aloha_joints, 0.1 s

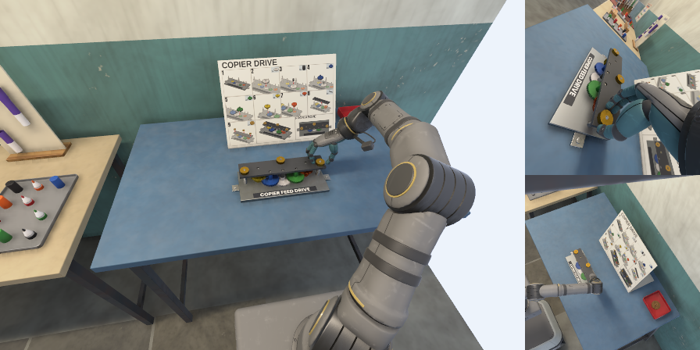R joints 48 38 33 72 18 76 -95, 515 -119 76, 0 0 -100, 35 94 0, 32, tips 13 17 104, 20 61 105, 5 62 105. Torso joints 440. Base. Head -9 47. Camera 19 145 573, 68 -11 -73, -16 -99 0
[0.842, 0.666, 0.573, 1.251, 0.313, 1.324, -1.666, 0.40, 0.013, 0.017, 0.104, 0.020, 0.061, 0.105, 0.005, 0.062, 0.105, 0.440, 0.000, 0.000, 0.000, -0.161, 0.814]

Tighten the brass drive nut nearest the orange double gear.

[0.720, 0.879, 0.596, 0.909, 0.159, 1.677, -1.898, 0.39, 0.013, 0.017, 0.104, 0.020, 0.061, 0.105, 0.005, 0.062, 0.105, 0.440, 0.000, 0.000, 0.000, -0.161, 0.814]
